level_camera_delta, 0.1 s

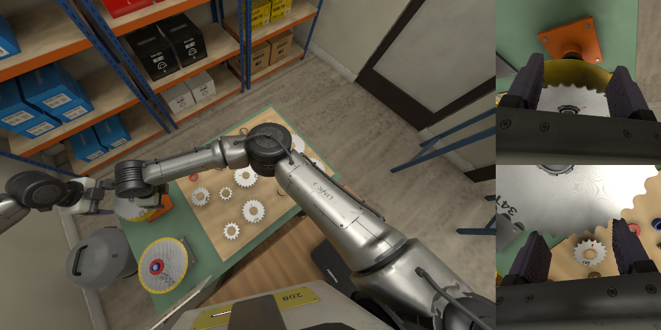R -298 548 106, -16 99 -2, -11 0 99, 70. L -456 547 89, 17 99 2, -11 0 99, 70. Base. Camera 686, 0 93 36, 100 0 0

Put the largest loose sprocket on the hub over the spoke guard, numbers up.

R497509500500500501499 L505510500500500499499 B500500500
